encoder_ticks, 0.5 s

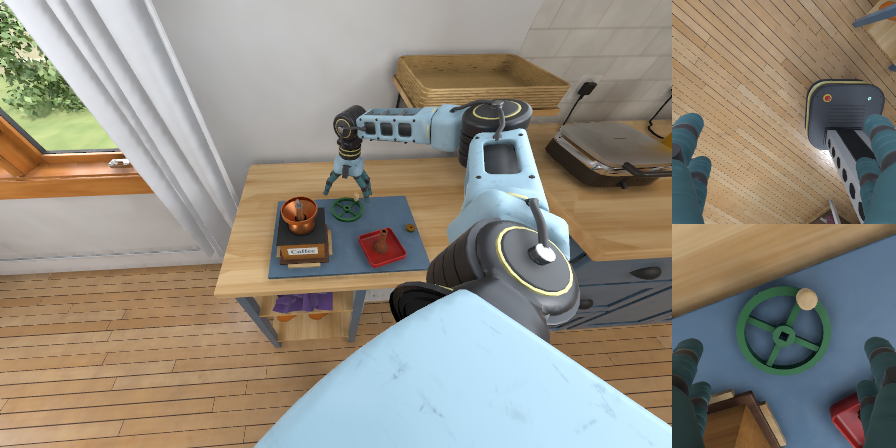R joints 101 74 -116 83 -84 75 -21, 467 -481 878, -1 1 -100, -88 -48 1, 112, tips 19 -66 131, 19 66 131, -19 66 131, -19 -66 131. L joints -55 84 76 128 -79 109 -56, 328 373 1045, 0 0 -100, 0 -100 0, 112, tips 19 66 131, 19 -66 131, -19 -66 131, -19 66 131. Torso joints 681. Base. Head -46 50. Camera 107 -56 1378, 45 -46 -76, -72 -70 0
3195,2887,728,2987,1087,2904,1804,112,19,-66,131,19,66,131,-19,66,131,-19,-66,131,1420,3005,2918,3504,1145,3283,1413,112,19,66,131,19,-66,131,-19,-66,131,-19,66,131,681,0,0,2048,1526,2614

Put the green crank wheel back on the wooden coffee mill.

3164,2879,721,2974,1086,2866,1820,112,19,-66,131,19,67,131,-19,67,131,-19,-66,131,1420,3005,2918,3504,1145,3284,1414,112,19,66,131,19,-66,131,-19,-66,131,-19,66,131,681,0,0,2048,1527,2614
